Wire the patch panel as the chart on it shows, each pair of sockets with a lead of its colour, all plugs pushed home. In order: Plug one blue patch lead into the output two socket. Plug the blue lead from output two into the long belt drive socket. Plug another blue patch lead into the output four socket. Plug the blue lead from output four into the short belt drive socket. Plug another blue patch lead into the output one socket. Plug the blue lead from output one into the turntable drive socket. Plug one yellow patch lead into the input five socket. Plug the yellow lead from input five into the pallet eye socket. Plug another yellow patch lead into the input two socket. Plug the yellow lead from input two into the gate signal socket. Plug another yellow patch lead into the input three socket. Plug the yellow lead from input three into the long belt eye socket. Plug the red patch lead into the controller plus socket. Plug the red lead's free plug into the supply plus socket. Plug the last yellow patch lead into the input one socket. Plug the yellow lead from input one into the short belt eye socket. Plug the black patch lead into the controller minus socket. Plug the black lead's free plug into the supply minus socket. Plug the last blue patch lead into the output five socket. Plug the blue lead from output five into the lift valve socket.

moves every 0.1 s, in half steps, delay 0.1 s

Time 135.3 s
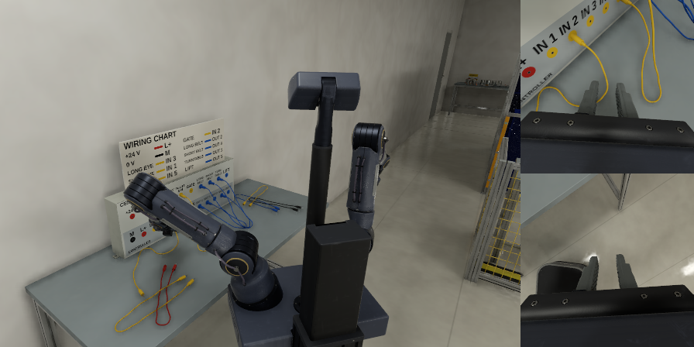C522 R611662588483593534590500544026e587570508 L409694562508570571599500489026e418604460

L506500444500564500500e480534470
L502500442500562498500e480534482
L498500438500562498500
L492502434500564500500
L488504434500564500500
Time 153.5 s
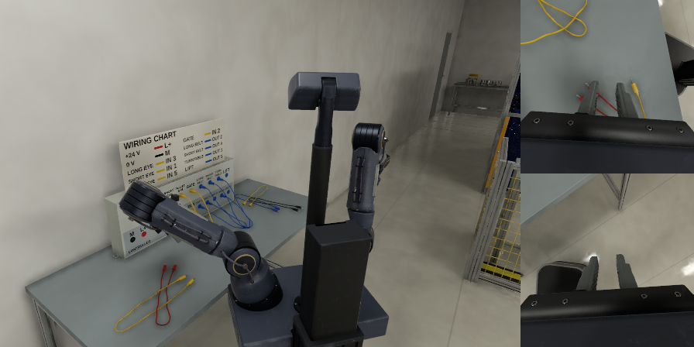C522 R611662588483593534590500544026e588570509 L419684524543586528555500417026e421606439

L476512416514524472500e482566446
L484508440510516480500
L490506458506510486500
L494502474504506490500
L496500484502504494500
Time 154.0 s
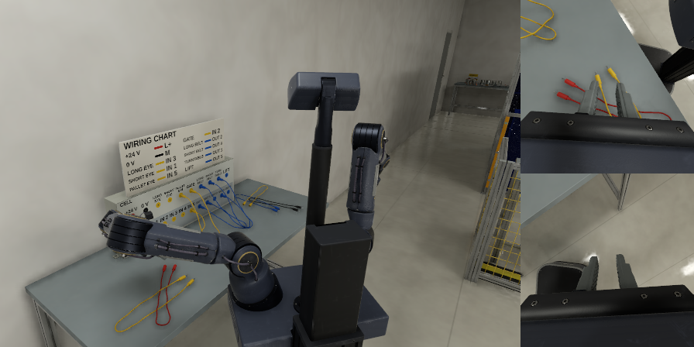C522 R611662588483593534590500544026e588570508 L414687507563572529541501409026e418617430

hold
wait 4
L502500500
hold
hold
L502498500
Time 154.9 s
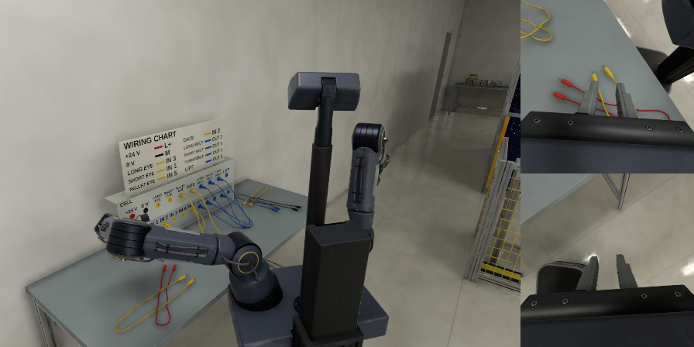C522 R611662588483593534590500544026e588570508 L414687506565571528540500408026e418618430

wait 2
B504495505
B512485516
B522474529
B530464539
L504498504 B535458546
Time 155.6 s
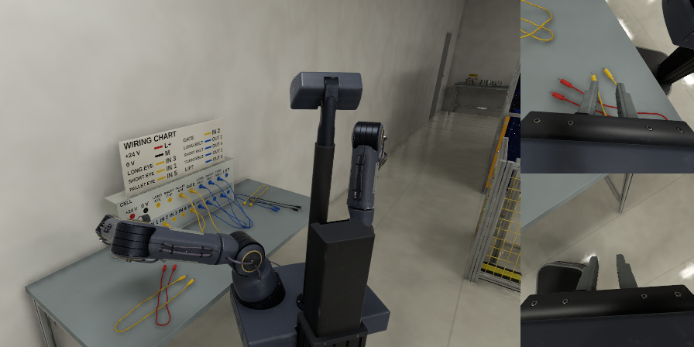C522 R609662599481592533587500549026e591570522 L417687507563571532545500411026e428617431

B540453553
B542452555
B542451555
B540454552
B535459546
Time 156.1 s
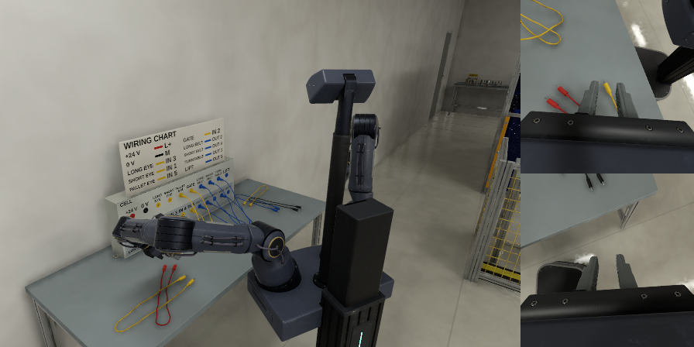C522 R599662638476593529576500565026e596570558 L428687510556571543561500421026e453618438

B528467538
B521475528
B512486515
hold
hold
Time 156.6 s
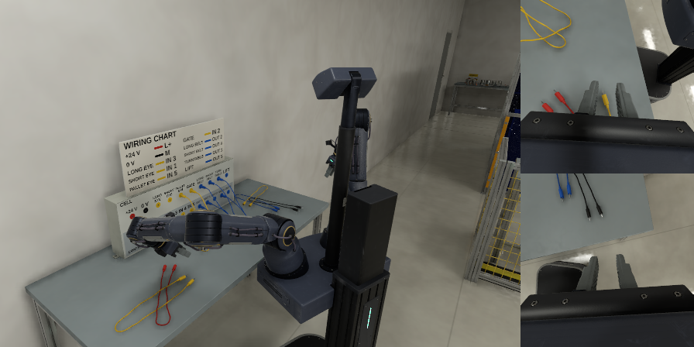C522 R591663658473593526569500572026e596570574 L434687514551571548569500427026e464618442

hold
hold
hold
hold
hold
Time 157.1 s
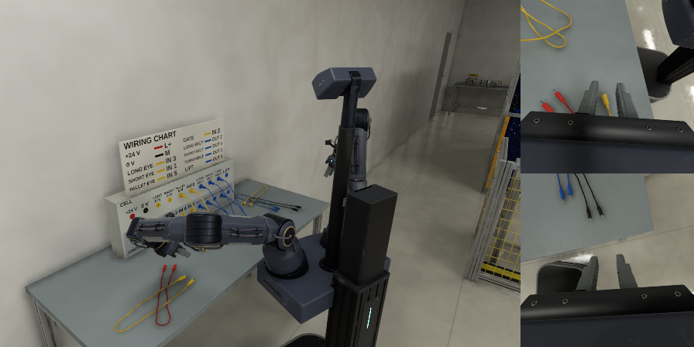C522 R591662657473593526569500572026e596570574 L433687513551571548568500427026e463618442

L483502505
L464510510
L456534516
L460558517
L477578515
